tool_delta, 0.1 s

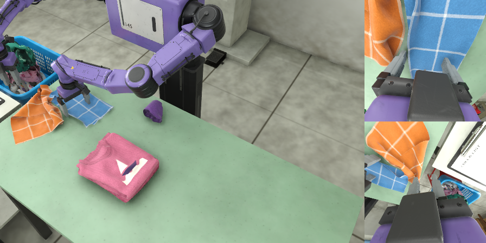R -664 892 971, 0 100 0, -100 0 -3, 34. L -441 1019 952, -2 100 -2, 70 3 71, 94. Base. Camera 1835, 0 76 65, 100 0 0

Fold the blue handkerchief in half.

R500500500 L499498493501500500499 B500500500
